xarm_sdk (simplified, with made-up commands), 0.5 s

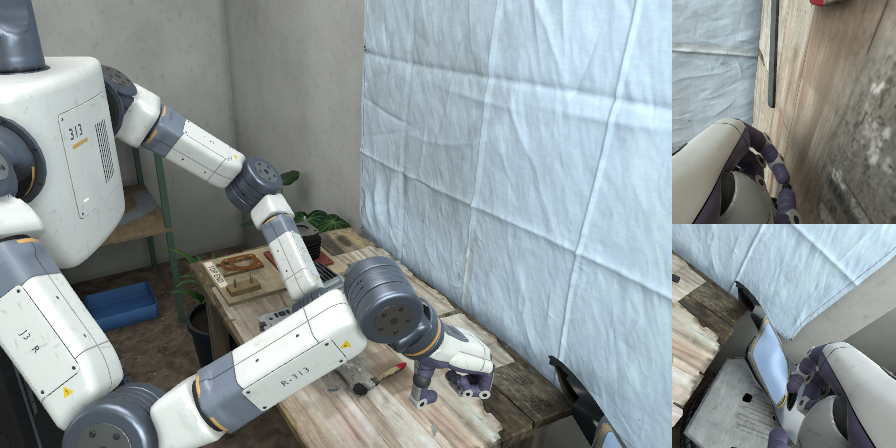R 648 -255 253, 4 1 -100, 92 40 5, 22, tips 16 21 107, 17 73 108, 6 44 74, -10 40 66, -22 39 60. L 521 230 17, -23 64 -73, -93 -37 -4, 1, tips 18 -34 106, 20 -54 108, 7 -45 62, -10 -42 56, -22 -42 51. Base. Camera 499 -807 764, 0 91 -42, 100 -1 0
right.set_servo_cartesian([648.3, -254.9, 253.5, 177.4, 0.3, 113.6])
right.set_gripper_position(198)
right.move_thumb(16.3, 20.8, 106.6)
right.move_index(16.8, 72.6, 107.6)
right.move_middle(6.5, 43.6, 74.3)
right.move_ring(-10.1, 40.4, 65.7)
right.move_little(-21.5, 39.3, 59.5)
left.set_servo_cartesian([521.3, 229.5, 16.6, -177.2, 42.9, -66.5])
left.set_gripper_position(7)
left.move_thumb(17.9, -33.5, 106.4)
left.move_index(19.9, -53.7, 108.2)
left.move_middle(6.7, -44.9, 62.5)
left.move_ring(-10.5, -42.5, 55.9)
left.move_little(-22.2, -41.7, 51.1)
base.move(0.0, 0.0, 0.0)

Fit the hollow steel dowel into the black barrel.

right.set_servo_cartesian([648.3, -254.9, 253.4, 177.4, 0.3, 113.6])
right.set_gripper_position(200)
right.move_thumb(16.3, 20.8, 106.5)
right.move_index(16.8, 72.4, 107.6)
right.move_middle(6.5, 43.6, 74.4)
right.move_ring(-10.1, 40.4, 65.8)
right.move_little(-21.3, 39.3, 59.6)
left.set_servo_cartesian([526.5, 226.8, 18.5, -176.8, 38.1, -65.9])
left.set_gripper_position(2)
left.move_thumb(17.8, -35.2, 105.1)
left.move_index(20.5, -47.8, 104.4)
left.move_middle(6.7, -44.9, 62.4)
left.move_ring(-10.7, -42.7, 55.7)
left.move_little(-21.5, -41.8, 51.8)
base.move(0.0, 0.1, 0.0)
